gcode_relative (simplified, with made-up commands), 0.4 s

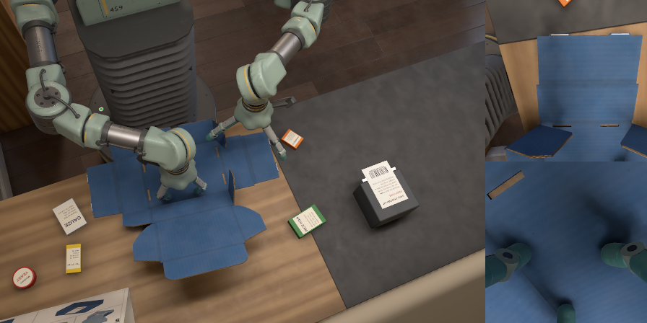R 583 -36 857, 0 1 -100, -37 93 1, 68, tips 0 -42 146, 36 21 146, -37 21 146. L 538 178 948, 1 4 -100, 93 37 2, 142, tips 0 109 127, 95 -55 129, -96 -55 128. Base. Camera 1010 -113 2024, -34 20 -92, 37 93 6

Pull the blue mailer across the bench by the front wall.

T1 G91 G1 X-4.6 Y2.0 Z12.4 A-0.1 B-0.2 C4.7 S84.4
T1 M100 (thumb) 0.0 -8.6 -0.2
T1 M100 (index) 6.5 4.0 -0.4
T1 M100 (middle) -6.5 3.4 -0.6
T2 G91 G1 X-4.0 Y2.9 Z2.3 A-0.5 B0.1 C0.7 S142.1
T2 M100 (thumb) 0.0 -7.0 5.5
T2 M100 (index) -6.9 3.7 5.6
T2 M100 (middle) 7.0 3.4 4.9
